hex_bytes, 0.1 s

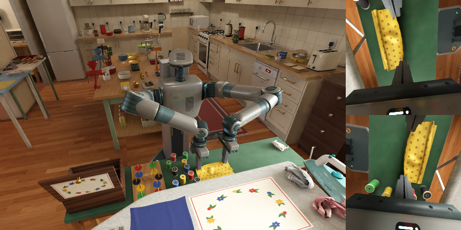R 119 805 722, 0 100 -1, 26 -1 -97, 2. L 272 804 764, -1 100 1, -27 -1 96, 2. Base. Camera 1633, -2 54 84, 100 3 0

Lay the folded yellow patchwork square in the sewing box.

7FC8187A1808808815F9E8067DF7A4800800800FFF800800800
